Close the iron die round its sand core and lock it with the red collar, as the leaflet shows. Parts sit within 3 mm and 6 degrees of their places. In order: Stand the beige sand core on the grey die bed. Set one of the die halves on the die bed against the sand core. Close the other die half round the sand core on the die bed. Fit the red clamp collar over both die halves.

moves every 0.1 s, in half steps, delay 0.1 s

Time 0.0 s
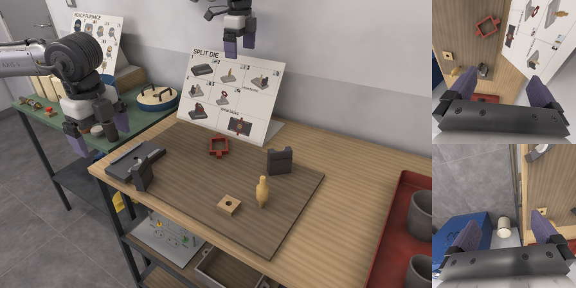C535 R431587383500600500558500582094e352539405 L511576482500600500557500582094e474533555

hold
B503500500
B510500500
B520500500
B531500500
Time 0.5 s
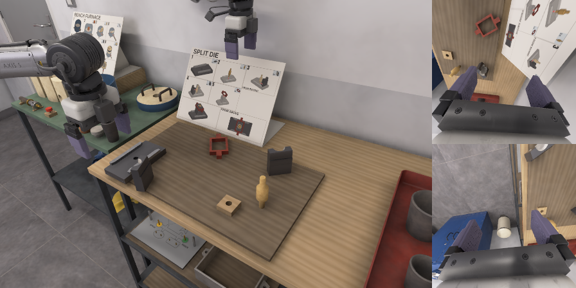C535 R434587382500600500558500582094e355539403 L513576480500600500557500582094e477534552

B540500500
B549499501
B556499501
B562500500
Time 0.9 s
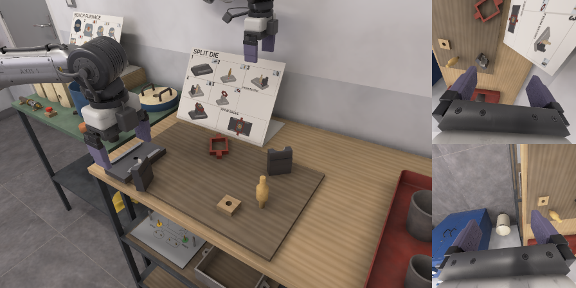C535 R450587370500600500557500582094e371539391 L529576468500600500557500582094e492533541

B566500500
B569499501
B570499501
B570500500
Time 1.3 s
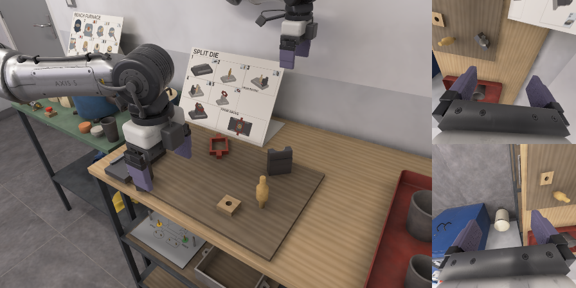C535 R474587353500600500557500582094e395539375 L553576452500600500557500582094e516533525

B569500500
B565499500
B561499501
B554500501
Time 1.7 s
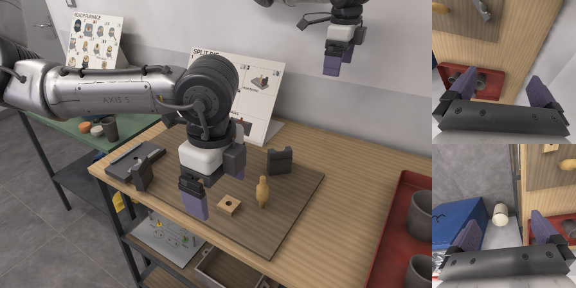C535 R497587337500600500557500582094e418539359 L576575436500600500557500582094e539533509

B547500500
B538499500
B529499500
B519500500
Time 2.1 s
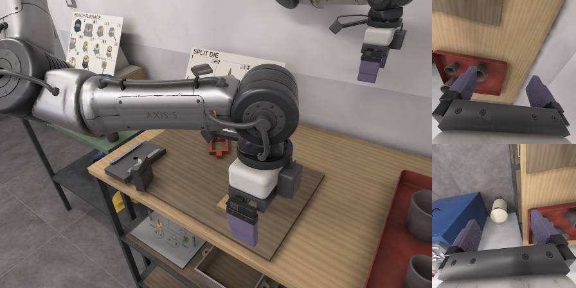C535 R511586327500600500557500582094e432539349 L590575426500600500557500582094e552533499

B509501500
hold
hold
hold
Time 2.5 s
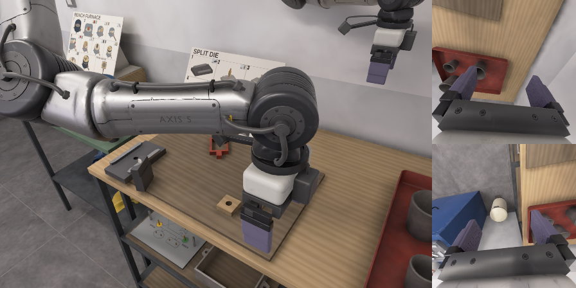C535 R512587326500600500557500582094e434539348 L591576425500600500557500582094e554533498

hold
hold
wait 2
R500508500e500508500 L500508500e500508500
R500522500e500522500 L500522500e500522500
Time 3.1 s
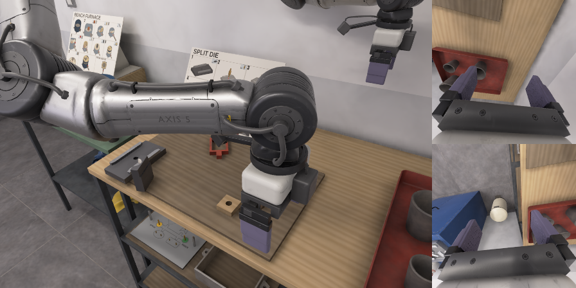C535 R513587326500600500557500582094e434539348 L592576425500600500557500582094e554534498

R499540501e500538500 L499540501e500538500
R499550501e501546501 L500550500e499546499
R500552500e501546501 L500552500e499546499
R501546499e501544501 L500546500e499544499
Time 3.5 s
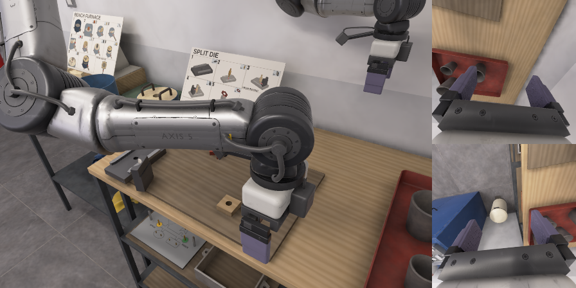C535 R512596327500600500557500582094e434548348 L592585425500600500557500582094e554543497

R501536499e499540499 L500536500e501540501
R500518500e498528496 L500518500e504528501
R500504500
hold
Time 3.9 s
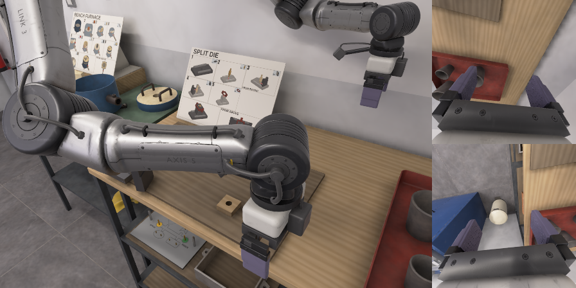C535 R513602326500600500557500582094e434554347 L592591425500600500557500582094e554549498

hold
hold
R501506520500500500460
R504512542500500500460
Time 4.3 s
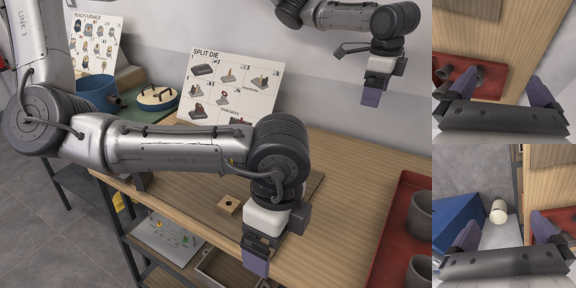C535 R513602327500600500557500582094e434554348 L592590425500600500557500582094e554548498

R507524575500500500460
R509530599
R511534614500500500467
R511536620
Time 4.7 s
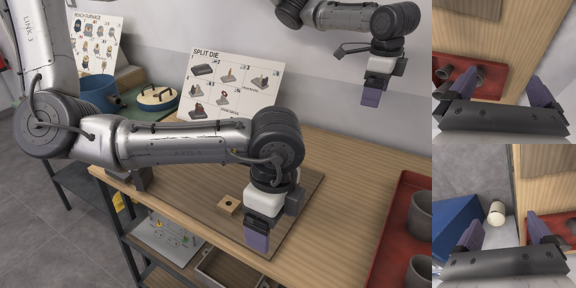C535 R514606343500600500557500582072e433561355 L592590425500600500557500582094e554548498

R510536621
R510538621
R511538620
R511538620
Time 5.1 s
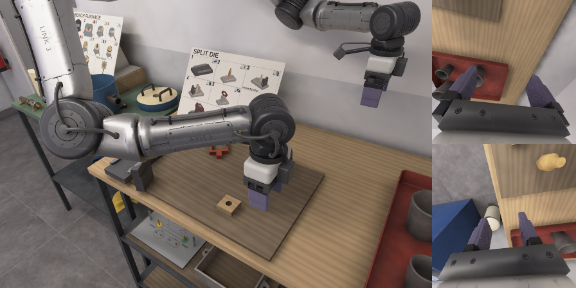C535 R516614369500600500557500582053e435568368 L592590425500600500557500582094e554548498

R512538616
R511540606
R507534580
R505526551
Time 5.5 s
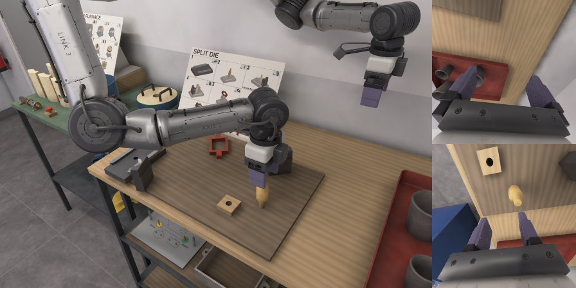C535 R518622392500600500557500582053e438573380 L592590425500600500557500582094e554548498

R502514521
R500506506
hold
hold
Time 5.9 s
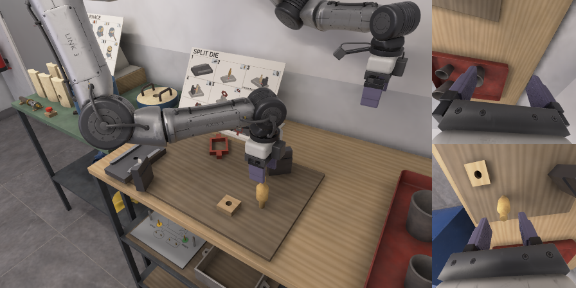C535 R519625396500600500557500582053e438573382 L592590425500600500557500582094e554548498

R500516500
R499534499501502501500
R499554501
R500564500
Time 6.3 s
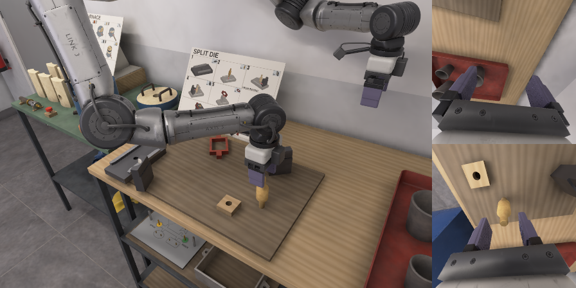C535 R519631396499600500558500581053e439574384 L592590425500600500557500582094e554548498

R500560500
R499544499499500499476
R500526500
R500514500
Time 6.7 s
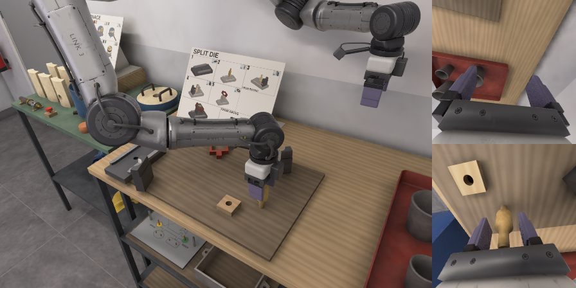C535 R518641396500600500558500581053e440574386 L592590425500600500557500582094e554548498

hold
hold
hold
hold
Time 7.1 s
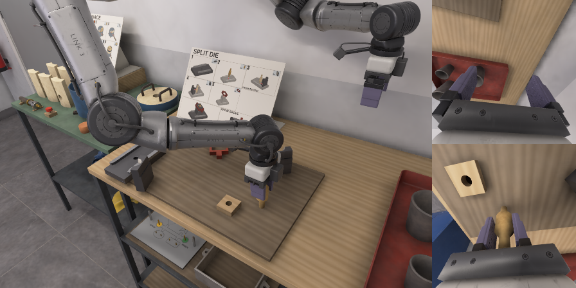C535 R518642396500600500558500581032e440574386 L592590425500600500557500582094e554548498

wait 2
R490484505e488500489
R475468512
R446458529
R417460548
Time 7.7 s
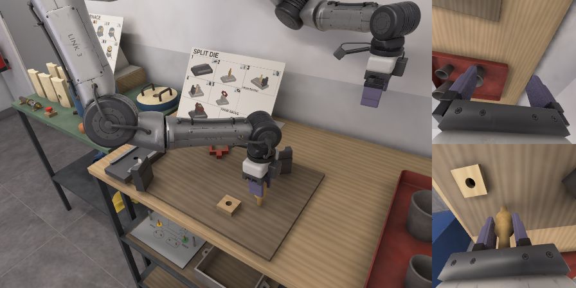C535 R515637398500600500558500581032e434575384 L592590425500600500557500582094e554548498

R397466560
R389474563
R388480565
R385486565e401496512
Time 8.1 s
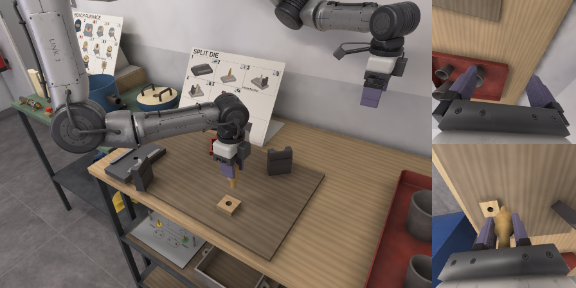C535 R494631410500600500558500581032e413577387 L592590425500600500557500582094e554548498

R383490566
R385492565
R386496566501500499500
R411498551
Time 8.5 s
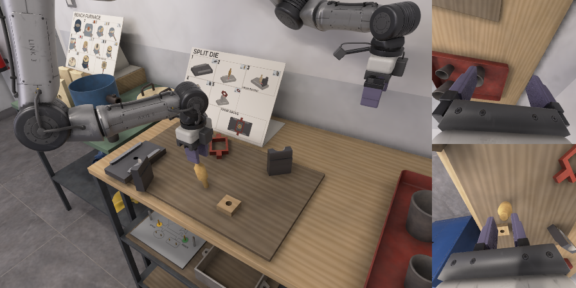C535 R470628424500600500558500581029e393574390 L592590425500600500557500582094e554548498

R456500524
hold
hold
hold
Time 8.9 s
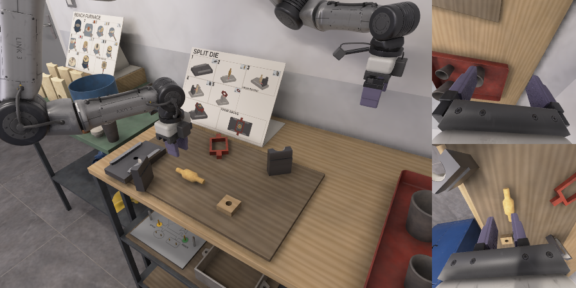C535 R461628428501600500558499581029e388573391 L592590425500600500557500582094e554548498

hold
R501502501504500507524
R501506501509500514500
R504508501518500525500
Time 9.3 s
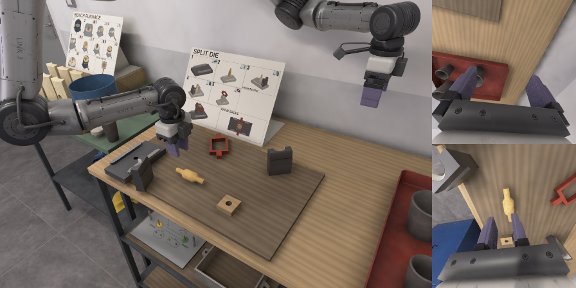C535 R461629429498600502558500581029e390574392 L592591425500600500557500582094e554548498

R506512503525500532500
R509514503528500537500
R506516503530500541500
R507516501531500543500
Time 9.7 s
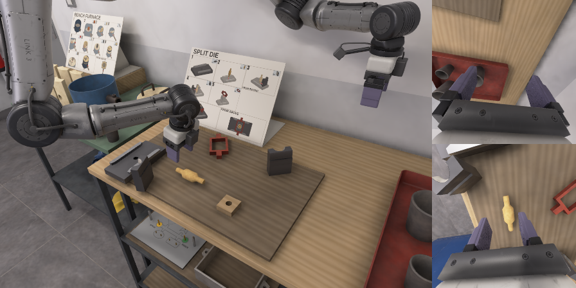C535 R462631429474595519558499581053e399577393 L592590425500600500557500582094e554548498

R509516503531500543500
R509516503530500539500e564508502
R509516503527500536500e565502487
R506516500519500529500e555500480
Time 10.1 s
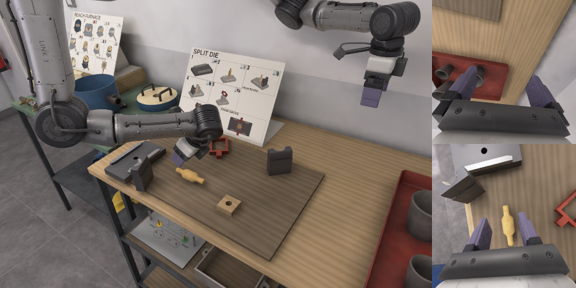C535 R464635430448576539559499581053e412578393 L592590425500600500557500582094e554548498

R504516498512500519500e539500487
R500512500507500510500e520500494
hold
hold
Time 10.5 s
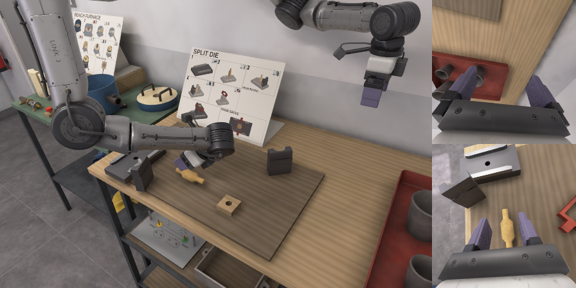C535 R464638430439566545559499581053e418578391 L592590425500600500557500582094e554548498

R500500500
R500502500
R500512500497502500500
R500526500
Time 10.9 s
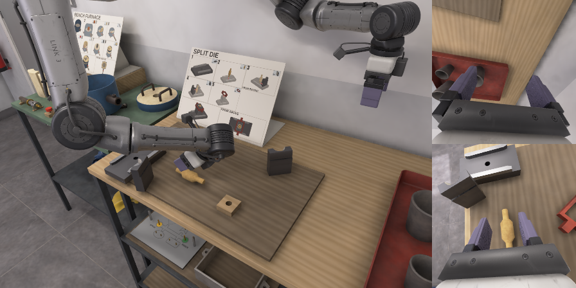C535 R464639429440566545559500581053e418578392 L592590425500600500557500582094e554548498

R500542500
R500552500
R500548500
R501536499500500500476
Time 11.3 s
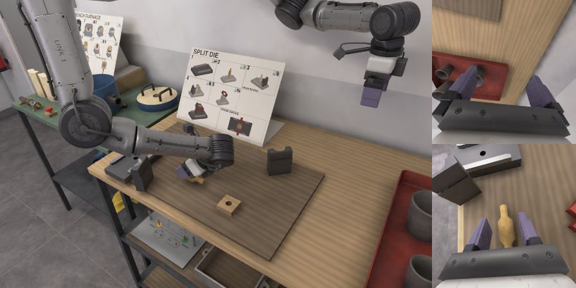C535 R464648430439566545559500581053e422579394 L592590425500600500557500582094e554548498

R501522499
R500512500
hold
hold
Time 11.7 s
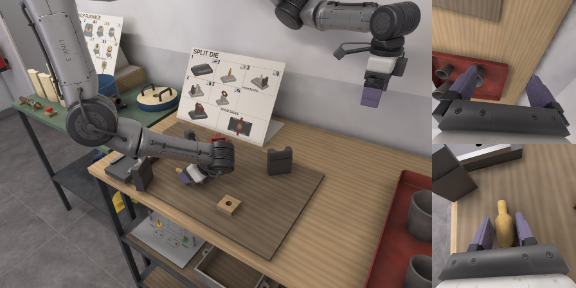C535 R464651429439566545559500580034e424579395 L592590425500600500557500582094e554548498

hold
hold
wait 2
R496478502497500497500
R490456505494500492500
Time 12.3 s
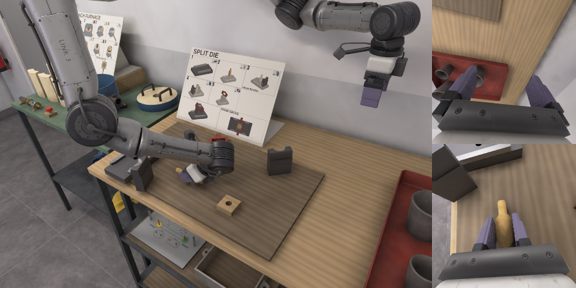C535 R464650430440567544559500580032e422579394 L592590425500600500557500582094e554548498

R472440512485500481500
R455434521476500467500
R442442530470500456500
R437454532467498453500
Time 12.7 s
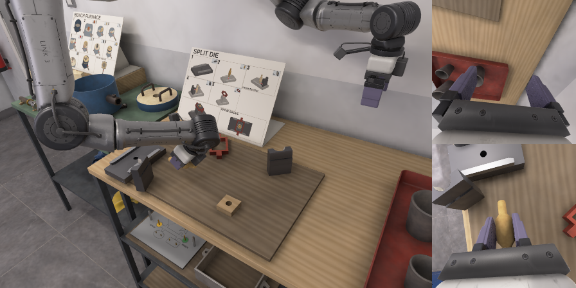C535 R456637433457584532559500581032e402577391 L592590425500600500557500582094e554548498

R439466530466498452500
R440476532466500452500
R439482530467500450500
R439486530467498450500
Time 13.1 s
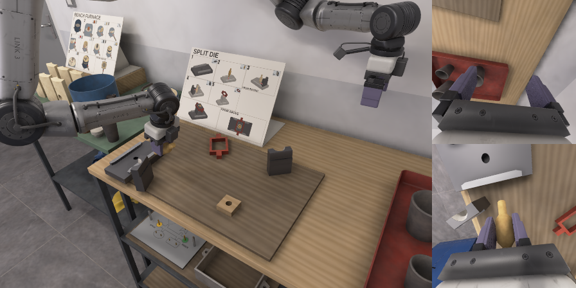C535 R443631440490599509558499581032e381571391 L592590425500600500557500582094e554548498

R440490529464498450500
R442494530464500450500e427462525
R439498530464500450500e437464529
R440502529463500452500e447470536
